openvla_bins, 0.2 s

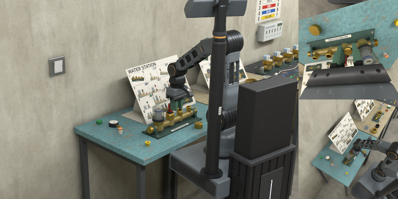R 130 36 2060, -1 94 35, -72 24 -66, 23. Camera 885, 0 -94 -35

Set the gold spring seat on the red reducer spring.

119 103 149 127 126 127 45
